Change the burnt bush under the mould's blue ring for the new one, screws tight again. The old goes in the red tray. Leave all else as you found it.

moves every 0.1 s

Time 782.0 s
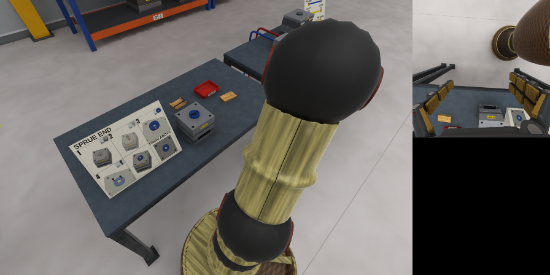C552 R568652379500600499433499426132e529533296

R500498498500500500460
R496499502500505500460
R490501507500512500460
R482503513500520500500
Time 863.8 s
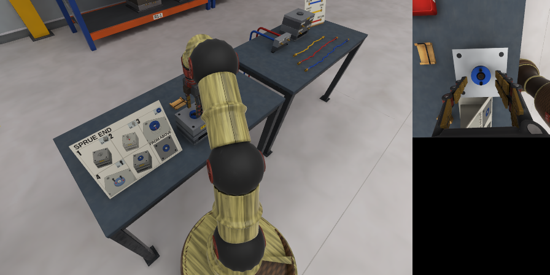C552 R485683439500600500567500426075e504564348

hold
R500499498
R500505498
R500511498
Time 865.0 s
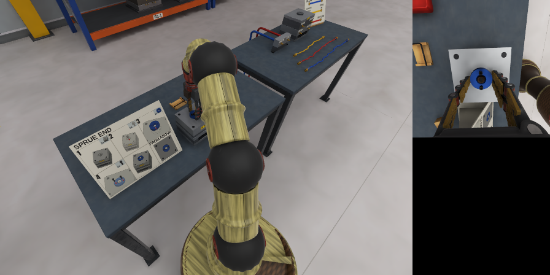C552 R485689439500600500567500426057e503566350

hold
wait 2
R500490499
R500481499
R500475500
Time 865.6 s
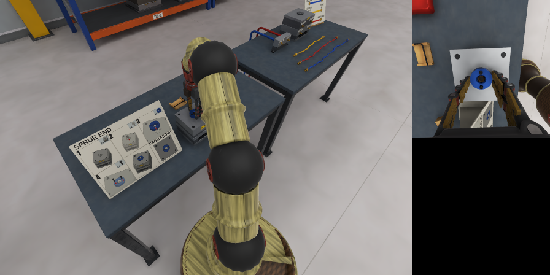C552 R485688439500600500567500426057e504565349

R501477500
R501483507
R501490515
R501496523
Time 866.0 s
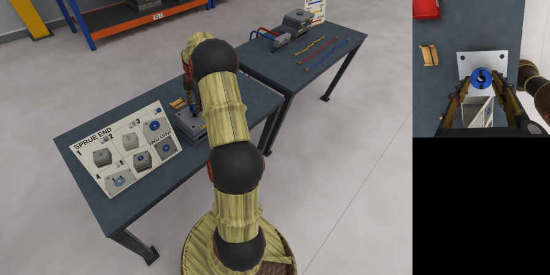C552 R485680443500600500567500426057e504564350

R501498527
R501497526
R502498521
R502503514
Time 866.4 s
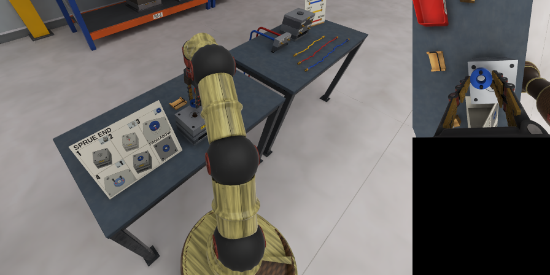C552 R485680452500600499567499426057e504571356

R501508507
R500512502
R500513500
R500511498
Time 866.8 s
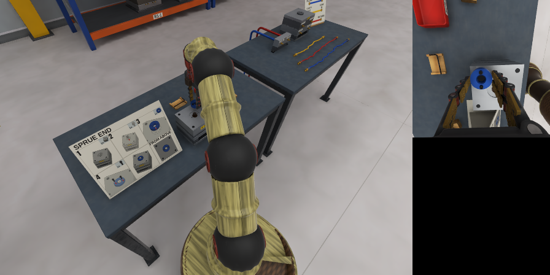C552 R486685455500600500567500426057e504575359

R500507498501500500513
R500502498
hold
hold
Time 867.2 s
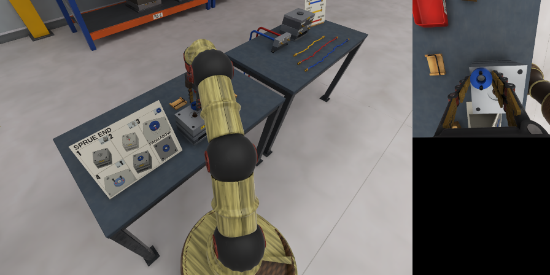C552 R486688455500600501567500426060e503576360

hold
hold
hold
hold
R500490498
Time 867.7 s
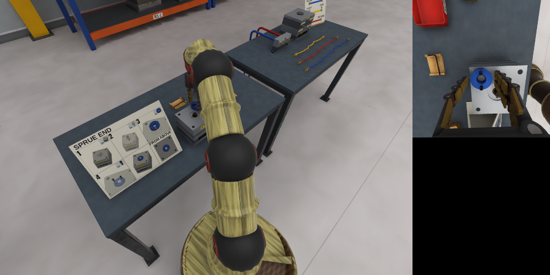C552 R486688455500600501567500426070e503576360

R500482498500500500460
R500479496
R500483492
R500489486
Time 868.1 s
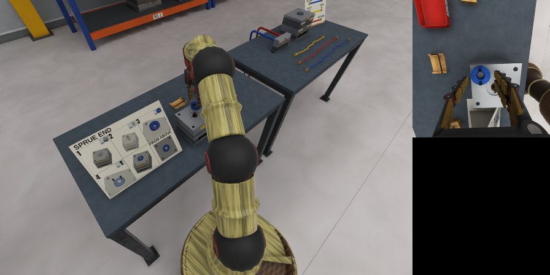C552 R486682454500600501567500426067e504572357

R499495480
R499498475
R499498473
R499497475
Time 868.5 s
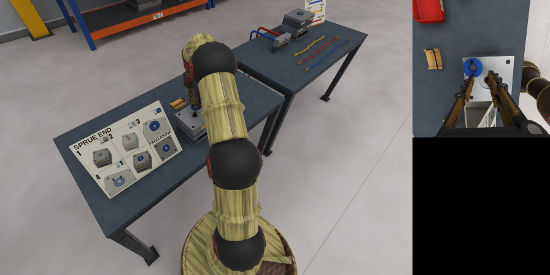C552 R485681446500600501567500426034e504566351

R499498479
R499498485
R500499489
hold
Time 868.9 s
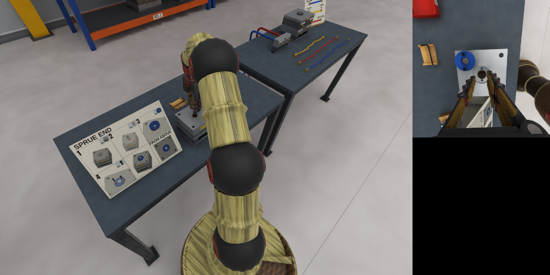C552 R485681440500600501567500426030e504563348

R500498497
hold
hold
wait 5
R500505498
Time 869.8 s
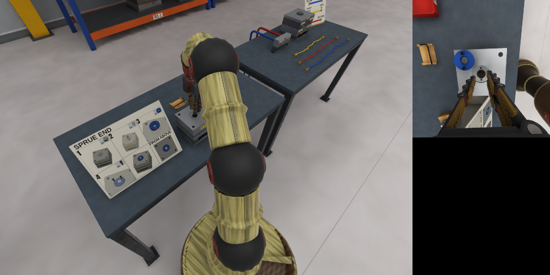C552 R485681439500600501567500426030e504563347

R500512499
R500516498
R500513499
R500510498
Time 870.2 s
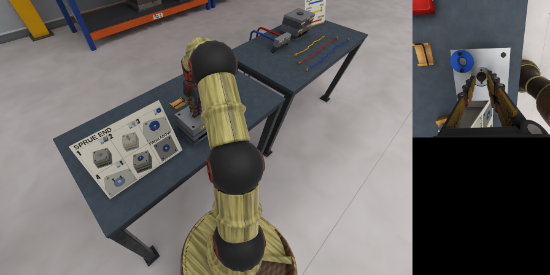C552 R485688439500600500567500426030e504565349

R500506498
R500502498
hold
R500499499500500500481
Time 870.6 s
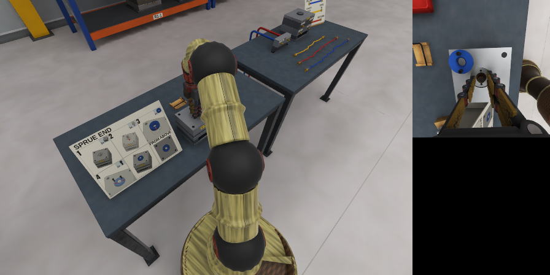C552 R485689439500600500567500426030e503566350

hold
hold
hold
hold
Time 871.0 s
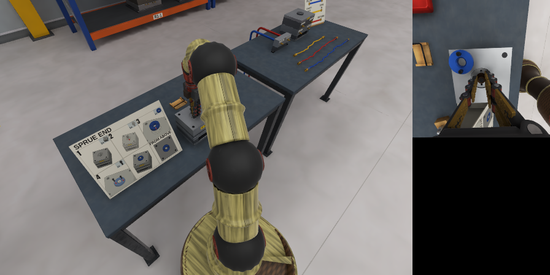C552 R485689439500600500567500426019e503566350

hold
hold
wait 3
R500487498
R500476498
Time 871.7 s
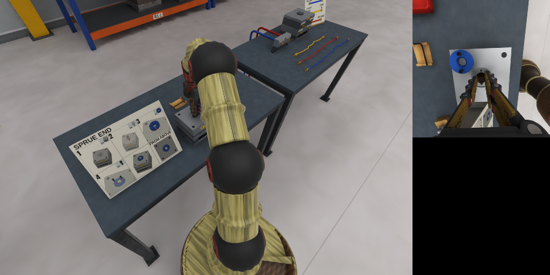C552 R485689439500600500567500426019e504566349

R500465498
R501462499
R502461506501499500500
R503464514503498499500
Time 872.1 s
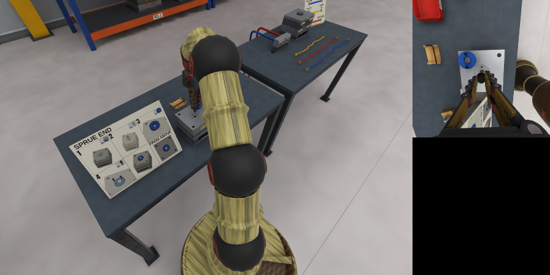C552 R485673441500600502568501426019e505560346

R504467526505497497500
R506468536507496495500
R508469545509495494500
R509469550511494494500
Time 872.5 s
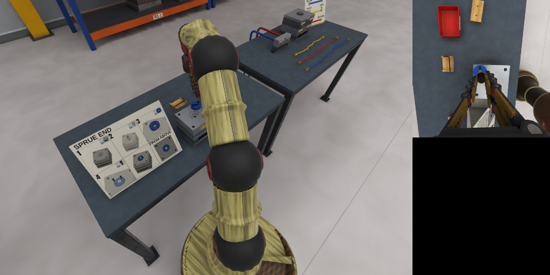C552 R488660457507599511572503431019e504562349

R510474554513493493500
R510482556513493492500
R510491559513493492500
R510497560513493491500
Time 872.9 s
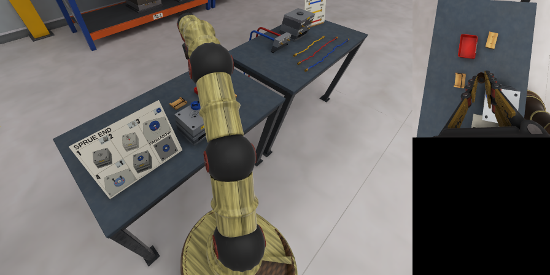C552 R491655478514596526578505438019e503570358

R510501555513494492500
R508503547512494492500
R507511538510495494500
R506522531508496495500
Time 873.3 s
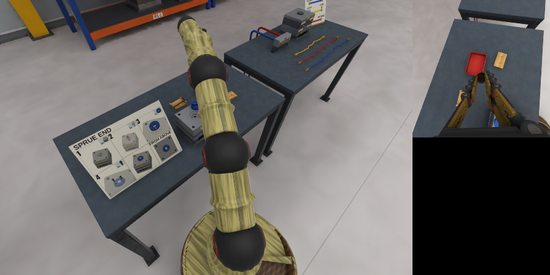C552 R495657498521589540584505445019e501583367

R506536528507497495500
R505543528507497495500
R504548527506497495500
R504547526506497495500
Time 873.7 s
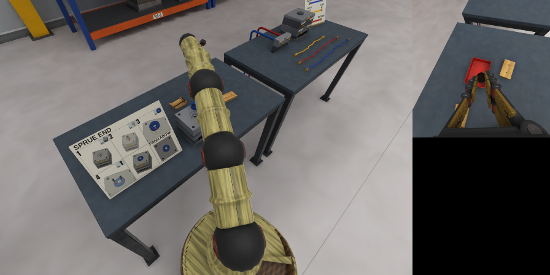C552 R497674510525584548586503449019e500599374

R504543523506497495500
R504539521506497496500
R504533518505497497500
R504529515504498497500
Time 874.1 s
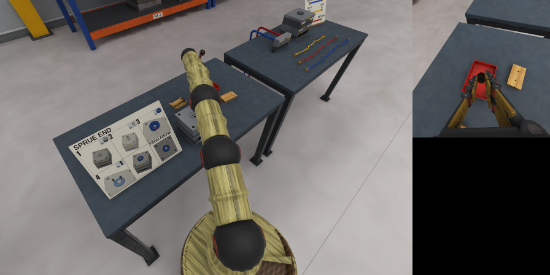C552 R499693521528579554588501453019e499618380

R503524510504499498500
R502520505503499498500
R501513500
R500508497
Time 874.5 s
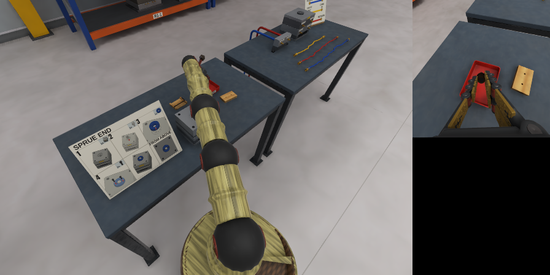C552 R499701524529577557589500454019e499630382

R500504496
R501501495
hold
hold
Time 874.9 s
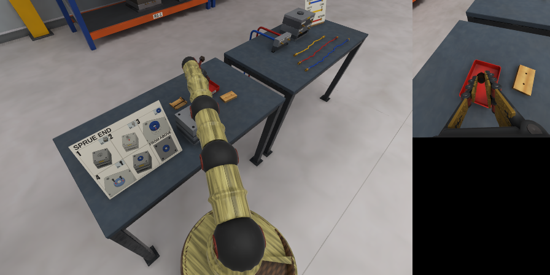C552 R499702524529577557589500454019e499632382

hold
hold
R501497494
R501497493
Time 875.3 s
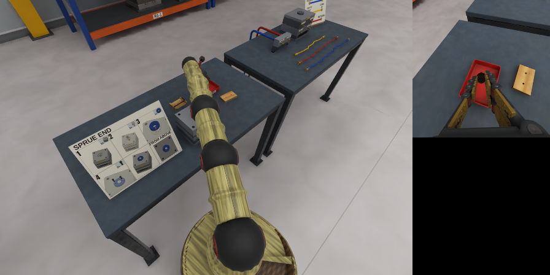C552 R499702524529577557589500454019e499631382

R501496492
hold
hold
R501498496
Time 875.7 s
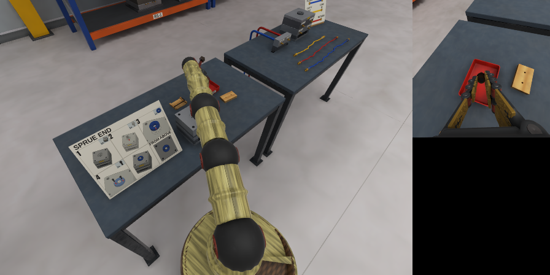C552 R499702523529577557589500454019e499629382

hold
R501503497
R501509499
R501517499
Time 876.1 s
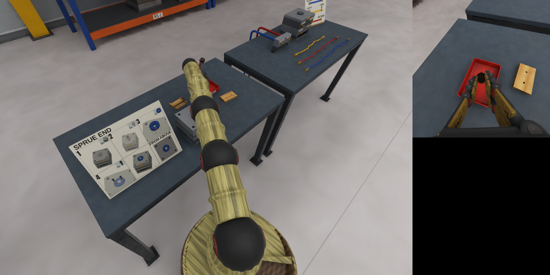C552 R499705524529577556589500454019e499632383

R500518498
R500516496
R500512495
R501509494
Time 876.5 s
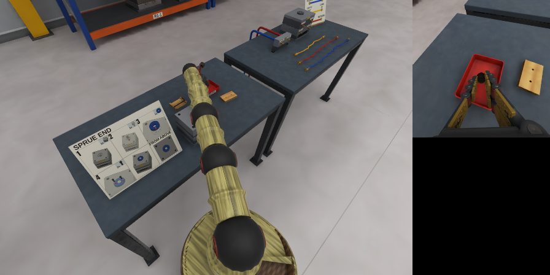C552 R499712525529577556589500454019e498641383

R501507494501500500522
R501503494
hold
hold
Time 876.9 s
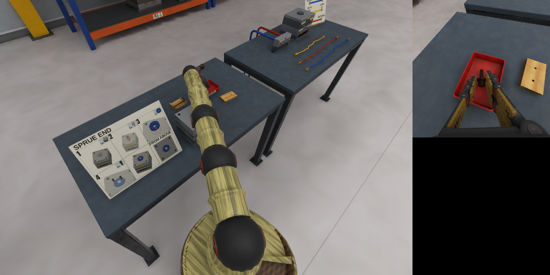C552 R499715525529577557589500454028e498644383

hold
hold
hold
hold
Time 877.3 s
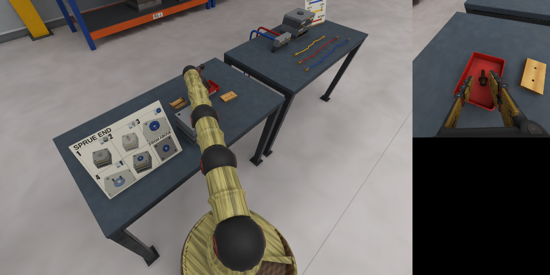C552 R499715525529577557589500454041e498644383

hold
hold
R502496493
hold
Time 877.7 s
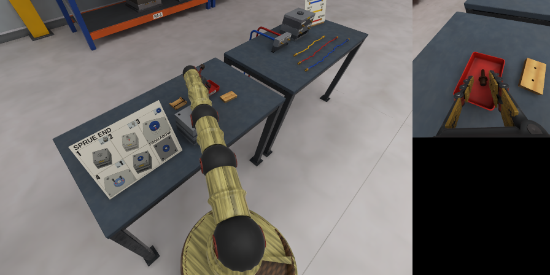C552 R499715525529577557589500454041e498643383

hold
R501497493
Re500506501
hold
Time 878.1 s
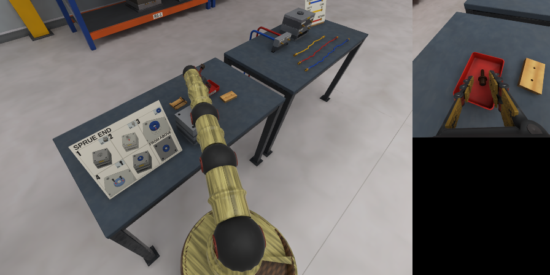C552 R499714524529577557589500454041e498641383

hold
R501487495
R501477495
R500468494
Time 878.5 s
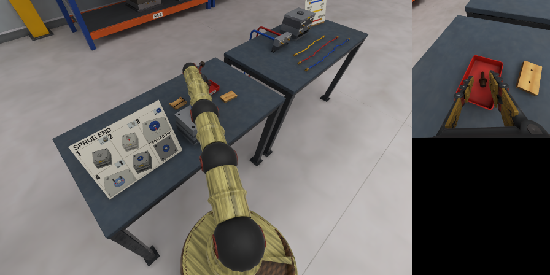C552 R499710524529577557589500454041e499637382

R499470491499500500496
R493474488498500501500
R486482482497500501500
R477488475496499502500
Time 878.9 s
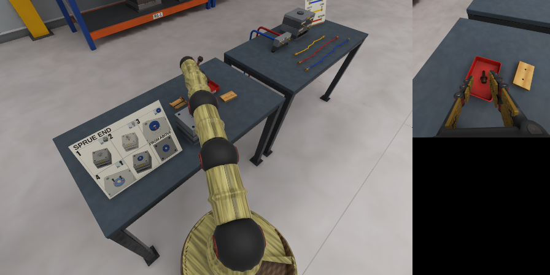C552 R495701520528578555589500454041e497625381

R469492468495499502500
R462494462493499502500
R457496457491499503500
R451495453490499504500
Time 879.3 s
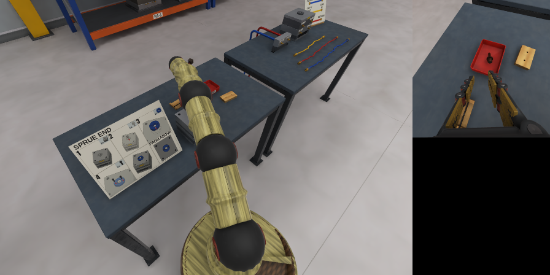C552 R479699506524584548590499456037e491610376

R448495450490498504500
R446496449490498504500
R446496449490498504500
R445496449489499504500
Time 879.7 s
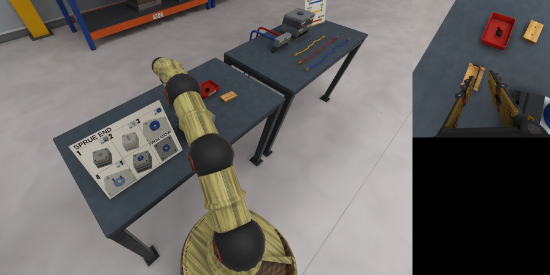C552 R457698486519591538591498459037e483599369

R446496449489499504500
R445496449490498504500
R446496449490498505500
R445495449490498505500
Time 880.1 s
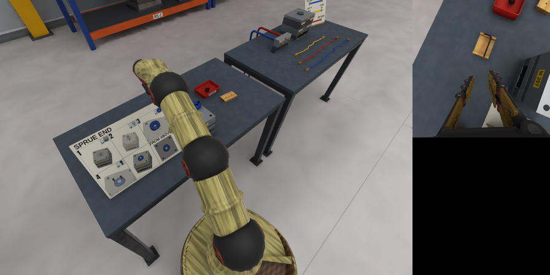C552 R438697468514595527592498461037e474593362

R446495450490498505500
R446496451490498504500
R449496452490498504500
R452496455491498504500
